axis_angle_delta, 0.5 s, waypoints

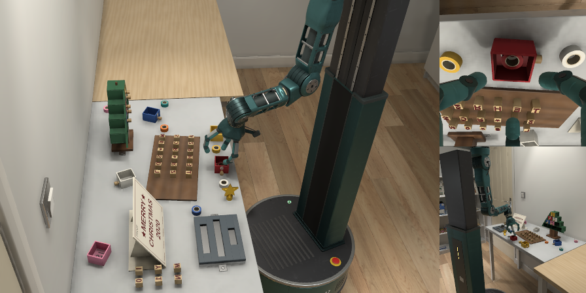R 400 -33 77, 32 -12 -94, 74 65 17, 69, tips 0 -43 152, 37 21 152, -37 21 152. Base. Camera 1008 1151 1228, -35 -68 -64, -90 43 4

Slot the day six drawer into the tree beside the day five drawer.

position: 1.1 -0.6 -3.4; rotation: 0.03 0.00 -1.00 4.0; gripper: 5.5; thumb: 0.0 0.5 0.0; index: -0.6 -0.4 0.0; middle: 0.6 -0.4 0.0
base: 0.0 0.0 0.0
